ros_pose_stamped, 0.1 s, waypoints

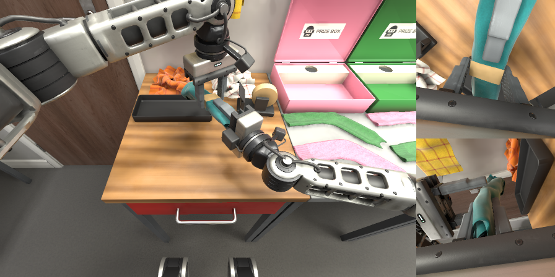R 455 -26 937, 85 53 0, 0 0 -100, 22. L 485 -7 940, 0 0 -100, -53 85 0, 49. Base. Head 0 52. Camera 115 0 1249, 62 0 -79, 0 -100 0
right_pose: {position: {x: 0.4552, y: -0.0255, z: 0.9368}, orientation: {x: -0.620, y: 0.342, z: -0.341, w: 0.618}}
right_gripper: {position: 0.0217}
left_pose: {position: {x: 0.4854, y: -0.0071, z: 0.9398}, orientation: {x: 0.278, y: -0.961, z: 0.001, w: 0.001}}
left_gripper: {position: 0.0493}
base: {forward: 0.0000, left: 0.0000, turn_left: 0.000}
head: {pan: 0.000, tilt: 0.908}

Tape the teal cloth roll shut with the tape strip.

right_pose: {position: {x: 0.4550, y: -0.0252, z: 0.9350}, orientation: {x: -0.620, y: 0.341, z: -0.340, w: 0.620}}
right_gripper: {position: 0.0118}
left_pose: {position: {x: 0.4857, y: -0.0073, z: 0.9359}, orientation: {x: 0.277, y: -0.961, z: 0.002, w: -0.004}}
left_gripper: {position: 0.0491}
base: {forward: 0.0005, left: 0.0000, turn_left: 0.000}
head: {pan: 0.000, tilt: 0.914}
